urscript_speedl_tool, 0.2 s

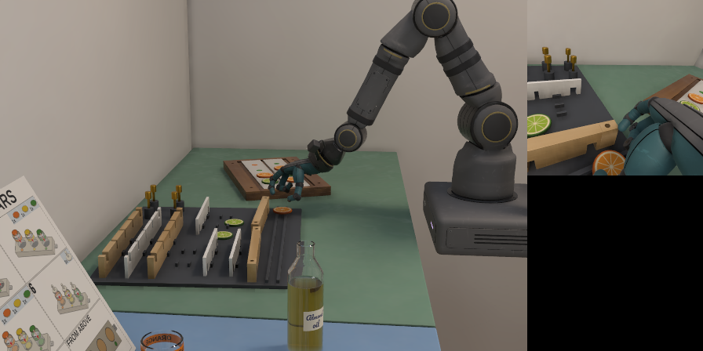R 34 481 1626, -45 83 -32, -60 -2 80, 34, tips 13 7 93, 13 71 94, 5 37 62. Base. Camera 1370, 0 25 97, 100 1 0

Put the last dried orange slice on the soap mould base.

speedl(in_tool([-0.039, -0.001, 0.052, 0.03, 0.00, 0.02]), a=5)
rq_move(147)
set_thumb([0.000, 0.000, 0.000])
set_index([0.000, 0.000, 0.000])
set_middle([0.000, 0.000, 0.000])
set_base([0.000, 0.000, 0.00])
